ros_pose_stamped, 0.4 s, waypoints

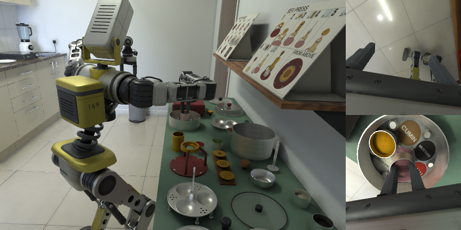R 509 -90 76, 0 0 -100, 9 -100 0, 24. L 452 330 235, 0 0 -100, 0 -100 0, 110. Base. Camera -513 -813 534, 73 58 -36, 63 -77 4
right_pose: {position: {x: 0.5089, y: -0.0897, z: 0.0758}, orientation: {x: 0.999, y: 0.043, z: 0.001, w: 0.001}}
right_gripper: {position: 0.0239}
left_pose: {position: {x: 0.4517, y: 0.3301, z: 0.2348}, orientation: {x: 1.000, y: 0.000, z: 0.000, w: 0.000}}
left_gripper: {position: 0.1100}
base: {forward: 0.0000, left: 0.0000, turn_left: 0.000}

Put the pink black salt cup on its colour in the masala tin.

right_pose: {position: {x: 0.5091, y: -0.0896, z: 0.0429}, orientation: {x: 0.999, y: 0.042, z: 0.002, w: 0.000}}
right_gripper: {position: 0.0288}
